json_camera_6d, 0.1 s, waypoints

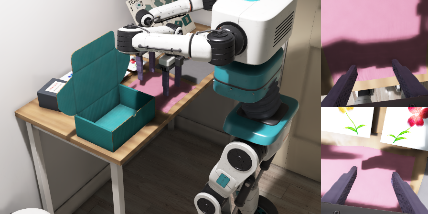R -62 -149 2073, 1 83 56, 57 -47 68, 74. L 47 -79 1979, 0 82 57, 57 -47 68, 75. Base. Camera 1106, 0 -82 -57
{"right": {"position": [-0.062, -0.149, 2.073], "rotation": [-0.823, -0.312, 0.475, 0.569, -0.469, 0.676], "gripper": 0.074}, "left": {"position": [0.047, -0.079, 1.979], "rotation": [-0.824, -0.322, 0.466, 0.567, -0.467, 0.679], "gripper": 0.075}, "base": [0.000, 0.000, 0.000]}

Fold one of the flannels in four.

{"right": {"position": [-0.070, -0.134, 2.067], "rotation": [-0.843, -0.304, 0.444, 0.538, -0.484, 0.690], "gripper": 0.074}, "left": {"position": [0.049, -0.080, 1.987], "rotation": [-0.839, -0.310, 0.448, 0.545, -0.478, 0.689], "gripper": 0.075}, "base": [0.000, 0.000, 0.000]}
